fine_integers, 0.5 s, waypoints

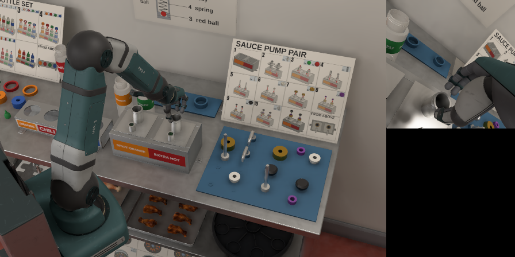R 501 210 176, 0 0 -100, 92 40 0, 38, tips 15 21 124, 21 74 126, 4 73 126. Base. Camera -166 -826 1350, 41 57 -71, 80 -61 -3
50075,21012,17559,-17192,-26293,-15,3788,1491,2056,12450,2142,7355,12551,430,7334,12554,0,0,0

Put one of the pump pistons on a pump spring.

54317,15591,19036,-18879,-25139,-18,2577,1503,2744,12404,2141,6704,12505,433,6749,12546,-4,2,4
